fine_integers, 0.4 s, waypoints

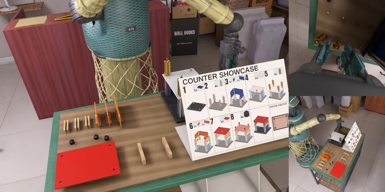R 631 333 896, 0 0 -100, -17 -99 1, 40. Camera 1474 -425 1491, -78 29 -56, 39 92 -8
63052,33299,89645,31255,-2641,-44,3951

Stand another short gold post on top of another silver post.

63006,33379,83623,31251,-2637,-50,3954
